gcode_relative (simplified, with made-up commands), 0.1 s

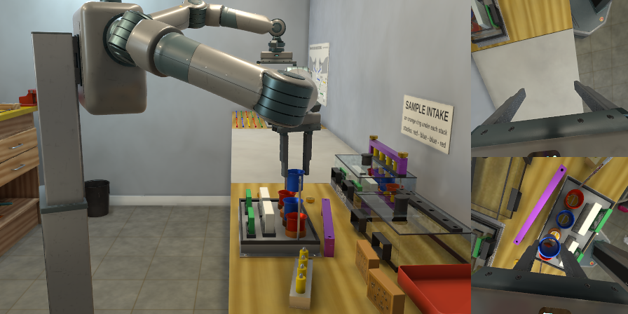R 494 -317 158, 1 0 -100, -99 11 -1, 55. L 749 275 328, 0 0 -100, -89 46 0, 128. Base. Camera -164 -1388 483, 39 89 -22, 92 -40 0

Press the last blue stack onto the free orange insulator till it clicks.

T1 G91 G1 X0.2 Y0.3 Z-8.6 A0.0 B0.0 C0.0 S44.6
T2 G91 G1 X0.0 Y-0.3 Z0.1
